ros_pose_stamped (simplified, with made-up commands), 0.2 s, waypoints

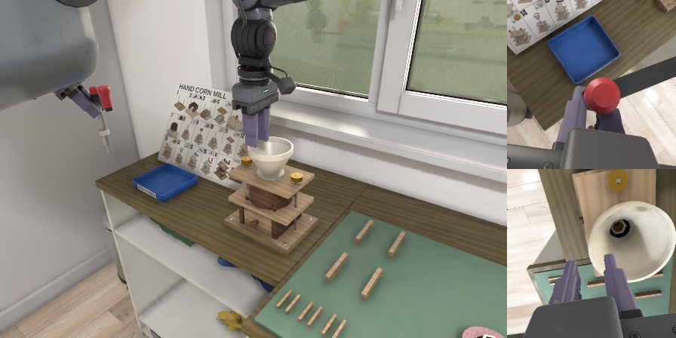R 379 -242 1048, 0 0 -100, 94 -34 0, 28. L 453 238 1044, 23 -52 -82, -91 -42 0, 15. Base. Camera -299 -462 1366, 83 28 -49, 30 -95 -3
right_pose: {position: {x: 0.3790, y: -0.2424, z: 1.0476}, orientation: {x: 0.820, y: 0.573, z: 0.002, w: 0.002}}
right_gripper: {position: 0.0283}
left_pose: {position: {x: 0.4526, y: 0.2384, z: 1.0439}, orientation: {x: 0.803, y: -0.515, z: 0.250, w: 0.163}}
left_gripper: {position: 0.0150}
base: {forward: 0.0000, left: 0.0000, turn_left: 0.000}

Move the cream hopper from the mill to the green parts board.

right_pose: {position: {x: 0.3794, y: -0.2410, z: 1.0294}, orientation: {x: 0.820, y: 0.573, z: 0.003, w: 0.001}}
left_pose: {position: {x: 0.4529, y: 0.2389, z: 1.0449}, orientation: {x: 0.803, y: -0.515, z: 0.251, w: 0.164}}
left_gripper: {position: 0.0000}
base: {forward: 0.0001, left: -0.0001, turn_left: 0.000}
